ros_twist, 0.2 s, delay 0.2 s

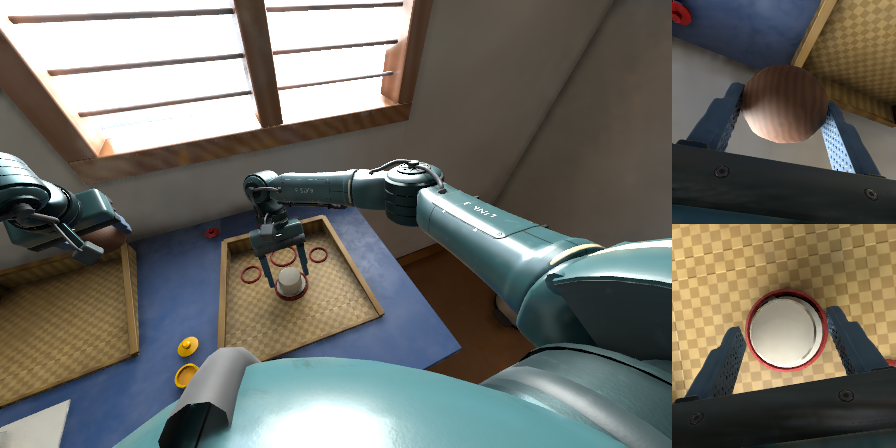R 442 -44 45, -51 -1 -86, -4 100 1, 70. L 560 269 185, 49 13 -86, -26 97 -1, 65. Base. Camera 105 -30 536, 65 -26 -71, -37 -93 0

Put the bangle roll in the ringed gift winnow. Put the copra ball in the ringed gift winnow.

right_twist: {linear: {x: -0.093, y: 0.134, z: 0.077}, angular: {x: 0.05, y: -0.52, z: 0.30}}
right_gripper: {position: 0.070}
left_twist: {linear: {x: 0.000, y: 0.000, z: 0.000}, angular: {x: 0.00, y: 0.00, z: 0.00}}
left_gripper: {position: 0.057}
cmd_vel: {linear: {x: 0.000, y: 0.000}, angular: {z: 0.00}}
